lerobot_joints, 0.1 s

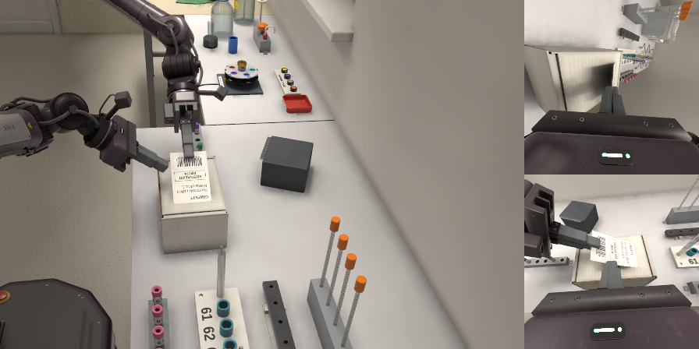R joints 26 40 -97 104 56 -52 -135, 432 -108 157, 79 1 -62, 2 -100 0, 0. L joints 39 19 -64 61 -47 12 -74, 491 -72 155, 1 -84 -55, 1 -55 84, 0. Torso joints 943. Base. Camera 433 -951 776, 19 77 -60, 98 -19 7
{"right_j1.pos": 25.9, "right_j2.pos": 39.5, "right_j3.pos": -96.9, "right_j4.pos": 104.0, "right_j5.pos": 56.0, "right_j6.pos": -52.3, "right_j7.pos": -134.6, "right_grip.pos": 0, "left_j1.pos": 39.1, "left_j2.pos": 19.3, "left_j3.pos": -63.6, "left_j4.pos": 61.4, "left_j5.pos": -46.9, "left_j6.pos": 12.3, "left_j7.pos": -73.6, "left_grip.pos": 0, "t1.pos": 942.8, "forward.pos": 0.0, "left.pos": 0.0, "turn_left.pos": 0.0}

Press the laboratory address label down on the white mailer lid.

{"right_j1.pos": 26.7, "right_j2.pos": 38.6, "right_j3.pos": -93.0, "right_j4.pos": 99.8, "right_j5.pos": 47.0, "right_j6.pos": -51.5, "right_j7.pos": -128.5, "right_grip.pos": 0, "left_j1.pos": 39.0, "left_j2.pos": 18.7, "left_j3.pos": -64.6, "left_j4.pos": 57.8, "left_j5.pos": -46.2, "left_j6.pos": 14.4, "left_j7.pos": -75.7, "left_grip.pos": 4, "t1.pos": 942.8, "forward.pos": -0.1, "left.pos": 0.0, "turn_left.pos": 0.0}
